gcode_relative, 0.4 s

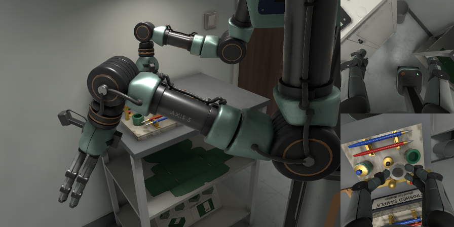R 460 -277 129, 1 13 -99, 82 57 8, 31, tips 0 -24 145, 12 24 146, -12 23 146. L 431 241 172, 42 0 -91, 0 -100 0, 126, tips 0 75 145, 12 -74 147, -12 -74 147. Base. Camera 138 626 534, 23 -86 -46, -97 -22 -6

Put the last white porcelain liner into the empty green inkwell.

T1 G91 G1 X27.7 Y39.8 Z-25.2 A0.5 B-0.1 C2.2 S16.1
T2 G91 G1 X0.1 Y0.4 Z-0.1
